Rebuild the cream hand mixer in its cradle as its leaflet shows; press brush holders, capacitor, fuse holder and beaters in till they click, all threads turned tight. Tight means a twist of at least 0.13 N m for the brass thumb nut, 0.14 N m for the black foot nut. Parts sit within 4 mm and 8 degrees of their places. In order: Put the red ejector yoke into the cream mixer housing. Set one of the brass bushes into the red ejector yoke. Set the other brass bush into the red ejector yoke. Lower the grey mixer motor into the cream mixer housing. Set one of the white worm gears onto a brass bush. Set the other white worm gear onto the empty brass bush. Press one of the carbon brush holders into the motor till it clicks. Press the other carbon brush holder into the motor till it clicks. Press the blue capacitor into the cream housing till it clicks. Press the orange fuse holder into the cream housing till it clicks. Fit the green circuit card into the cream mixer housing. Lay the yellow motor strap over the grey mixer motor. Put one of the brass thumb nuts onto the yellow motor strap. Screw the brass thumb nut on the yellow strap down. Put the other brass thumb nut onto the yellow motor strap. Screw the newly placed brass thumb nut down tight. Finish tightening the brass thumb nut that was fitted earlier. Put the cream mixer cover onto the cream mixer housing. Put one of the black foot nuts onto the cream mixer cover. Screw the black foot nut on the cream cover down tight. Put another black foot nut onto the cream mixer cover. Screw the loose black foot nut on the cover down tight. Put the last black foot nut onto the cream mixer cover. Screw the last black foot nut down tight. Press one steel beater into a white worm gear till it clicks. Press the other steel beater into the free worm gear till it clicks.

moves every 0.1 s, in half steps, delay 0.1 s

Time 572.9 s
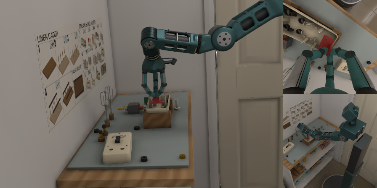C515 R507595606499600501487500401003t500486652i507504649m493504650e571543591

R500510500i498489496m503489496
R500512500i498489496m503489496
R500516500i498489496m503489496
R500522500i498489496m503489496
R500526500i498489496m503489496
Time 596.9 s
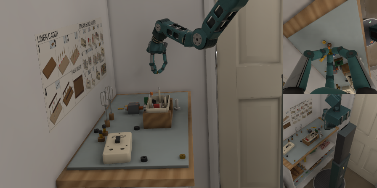C515 R513593711493600502546504411009t500488652i513507652m489506652e565550644

R499492393498484498500
R500492391498484498500
R498490391498484498500
R498492391498484498500
R498494391498484498500
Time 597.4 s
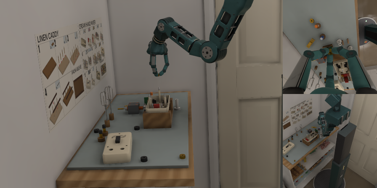C515 R513590682494600501558504418009t500488652i513507652m489506652e571561627

R498498391498482498500
R497498393498482498500
R499500393498484498500i489493495m511494494
R500500391498486498500
R498502391498486498500
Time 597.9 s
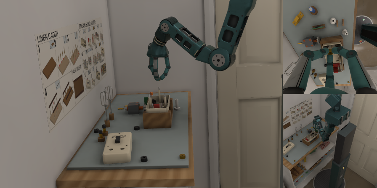C515 R513589653496600500570503428009t500488652i513507652m489506652e577566613

R498502391498486500500
R499502393498486500500
R499504397498488498500
R500512409498492498500
R500520428498494500500
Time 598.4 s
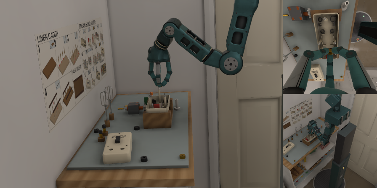C515 R513590624497600500578502438009t500488652i513507653m489506652e582569603

R499532454
R499540476498498500500i489493494m511495494
R499546492
R500544498
R500528500
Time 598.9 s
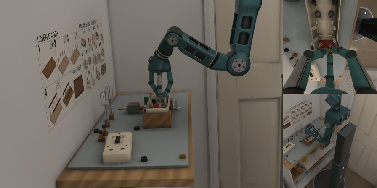C515 R513599612498600499580501440009t500488652i513507653m489506652e588570601

Ri489493493m511495494
hold
hold
hold
hold
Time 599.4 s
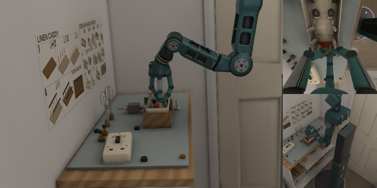C515 R513602612497600499580501440009t500488652i513507652m489506652e589570601

R502498502
hold
hold
hold
R498504498502500500500
R496506498504500498500
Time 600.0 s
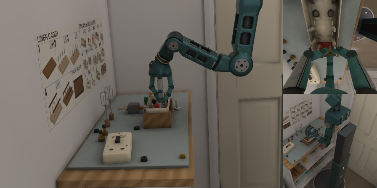C515 R513602612497600499580501440009t500488652i513507652m489506652e589570601

R496508498
R498508500
R500510500i489492494m511495494
R502510500i489492494m511495494
R500508500i489492494m511495494
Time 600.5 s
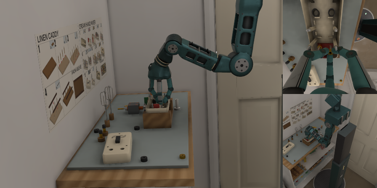C515 R512604612498600500580502440009t500488652i513507652m489506652e589570600

Ri489492494m511495494
R500500500i489492493m511495494
Ri489492493m511495494
Ri489492493m511495494
Rt500506497i492494496m508496496
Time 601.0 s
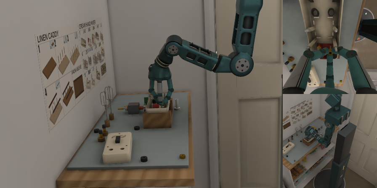C515 R512605612498600500580502440009t500488652i513507652m489506652e590570600

Rt500502499i497498499m503499499
R500502500t500499500i501500500m499500500
R500498500t500499500i501501500m499501500
R500492500t500498500i502501500m498501500
R498486500t500498500
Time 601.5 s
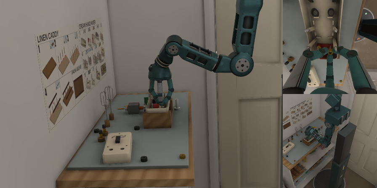C515 R512605612498600500580502440013t500487653i514508653m487507653e590570600

R498480500t500494500i504503500m495503500
R500470500t500489500i509505500m491505500
R500464502t500484500i513507500m487508500
R495464510t500482500i515509500m484509500
R488468519500502498500t500482500i516509500m483510500
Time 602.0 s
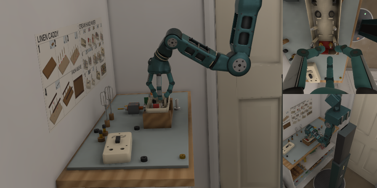C515 R512598612498600500580502440037t500473653i524514653m478513653e587570600

R478476534500508498500t500485500i514508500m486508500
R469486547498512498500i508505500
R457494566498518498500
R449498579498524496500
R445504585498528496500
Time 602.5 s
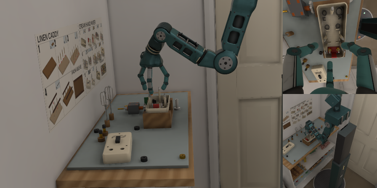C515 R504593625500600499573500431072t500455653i539522653m462522653e576567603

R445512585498530496500
R445518585498532496500
R447522583500532496500
R449530581500528496500
R452540575500524498500
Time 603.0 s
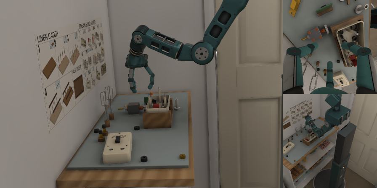C515 R489598647504600496550495414073t500455653i539522653m461522653e558558613

R462554558502518498500
R472564539502510500500
R486562519
R496552504
R500532496
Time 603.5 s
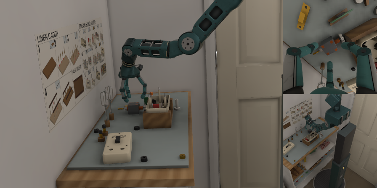C515 R482612659506600495540493409073t500455653i539522653m461522653e547549621

hold
hold
hold
hold
hold
R502516500500502500500t500506500i494497500m505497500
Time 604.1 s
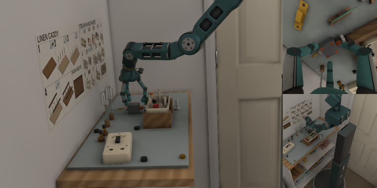C515 R482615659505600496541494409073t500455653i539522653m461522653e547549621

R502530500t500512500i490494500m510494500
R500526500t500513500i489494500m511494500
R498514502t500505499i496498499m504498499
Rt500509497i489494496m511494496
Rt500519492i476486489m524486489
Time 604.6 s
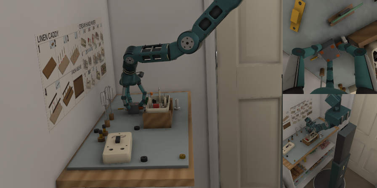C515 R482619659505600496540494408054t500465653i530517653m469518653e546548621

Rt500529487i466481481m536479480
Ri470483483
hold
hold
Ri472484484m534479480
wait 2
Rm534479480
Rm534479480
R498500500m534478480
R498492500m534478480
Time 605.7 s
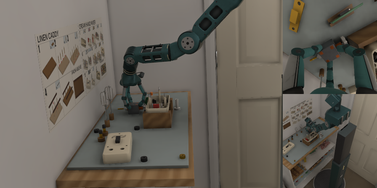C515 R482620659505600496540494408047t500467651i525514651m471517652e546548621

R498484500500502500500m534478480
R498474500500516504500i475486486m534478480
R502468500497532508500t500528488i479488489m534477480
R506458499497546512500m534477480
R508454499494556515500m533476480
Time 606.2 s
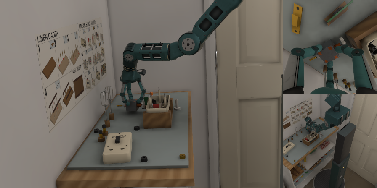C515 R482615659501600494525494403044t500467651i521512650m471517652e547549621

R506458499494562519500m533476479
R504462498492562521500m533476479
R504464498492560521500m533475479
R504466498491560523500i479489489m533475479
R506470497491558525500i479489489m533475479
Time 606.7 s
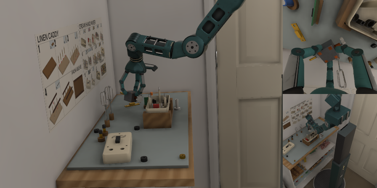C515 R482605658478597493471487405044t500467651i521512650m471517652e551552620

R507472495489558527500t499528487i479489489m533474478
R505472494487558527500t499528487i480489489m533474478
R507474493487556529500t499528487i480489490m533474478
R507478491487556529500t499529487i480490490m533474478
R507480489485556529500t499529487i481490490m533473477
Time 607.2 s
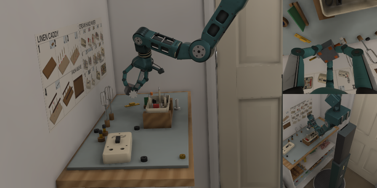C515 R483598657452588503432465435044t500467651i521512650m471517652e557557619

R509480487483554530500t499528487i481490490m533473477
R514482485483554530500t499528488i481490491m533473477
R514482485481554530500t499527488i482490491m532473478
R514482483481554530500t499528488i482491491m532473478
R514484483479554528500i482491491m533473477
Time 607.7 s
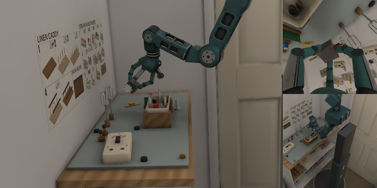C515 R485593654435574519424438482044t500467651i521512650m471517651e566562615

R514484481477554528500t499528488i483491492m533472477
R514484481475554525500t499528488i483491492m533472477
R516484480473554525500t499527488i483491492m532472477
R518486480471554523500t499528488i484492493m532472478
R520488480468554521500t499528488i484492493m532472478
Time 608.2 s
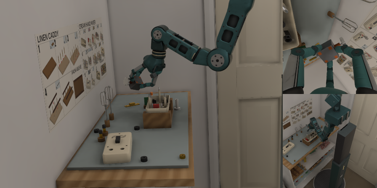C515 R489589649433564538445423533044t500467651i521512650m471517651e573566611

R520486480466554518500t499528488i484492493m532472478
R518484480466554514500t499528488i484492493m532472478
R518486480466552512500t499528488i485492493m531471478
R520488478465552510500t499528488i485492493m531471477
R522488478463554506500t499528487i485493493m531471477
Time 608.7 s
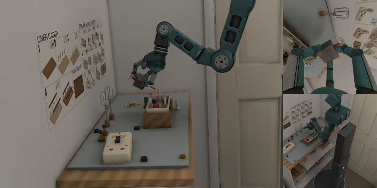C515 R495586644446570548483436575044t500467651i521512651m471517651e576567609

R522488478463554504500t499528487i486493493m531471477
R521488476464552502500t499528488i486493494m530471479
R523490474462552500500t499528488i486493494m530471479
R523492474462554496500t499528488i487493494m530471479
R523494476464554494500t499528487i487494494m530471478
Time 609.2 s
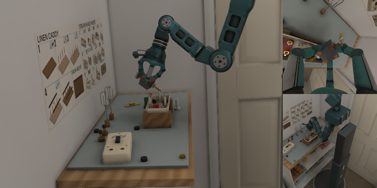C515 R501584637468585542526465590044t500467651i522512651m471517651e575566610

R523498476466554494500t499528487i487494494m529471478
R523502476467556492500t499528488i487494495m529470479
R521508476469556493500t499528488i488494495m529470479
R516510480471556493500t499528488i488494495m529470479
R514518483471558493500t499528488i488494495m529470479
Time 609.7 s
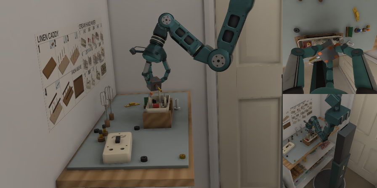C515 R507586631492597523568488572044t500467651i522513651m471517651e574566610

R511522489475556493500t499528488i488494495m529470479
R509520493480546496500t499528488i488494495m529470479
R506514497486534497500t499528488i488494495m529470479
R504506500494518499500t499528488i488494495m529470479
R500500500t499528488i488494495m529470479
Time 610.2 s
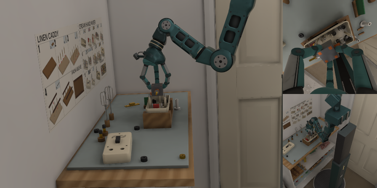C515 R510591628504600505592495540044t500467651i522513651m471517651e576567610

Rt499528488i488494495m528470479
Rt499528488i488494495m528470479
Rt499528488i488495495m528470479
Rt499528488i488495495m528470479
R502496498t499528488i488495495m528470479
R504496498t499528488i488495495m528470479
Rt499528488i488495495m528470479
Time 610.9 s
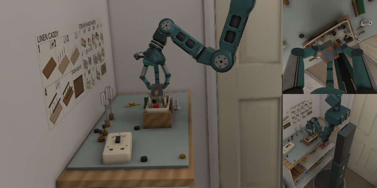C515 R510592628503600505592495540045t500467651i522513651m471517651e577567610

R502498500t499528488i488495495m528470479
Rt499528488i488495495m528470479
Rt499528488i488495495m528470479
R500496502500502500500t499528488i488495495m528470479
R501494508t499528488i488495495m528470479
R501492510500502502500t499528488i488495495m528470479
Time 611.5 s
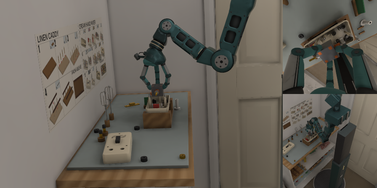C515 R510592628503600505592495539045t500467651i522513651m471517651e577567610

Rt499528488i488495495m528470479
Rt499528488i488495495m528470479
Rt499528488i488495495m528470479
Rt499528488i488495495m528470479
R500500500t499528488i488495495m528470479
R500502500t499528488i488495495m528470479
R500506500500498500500t499528488i488495495m528470479
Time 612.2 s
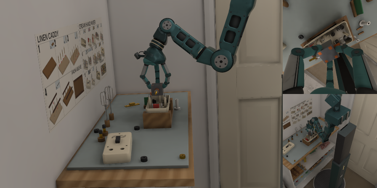C515 R510591629502600505592496538045t500467651i522513651m471517651e577567610

R502508500t499528488i488495495m528470479
R502510500t499528488i488495495m528470479
R500508500t499528488i488495495m528470479
R500506498t499528488i488495495m528470479
R500506498t499528488i488495495m528470479
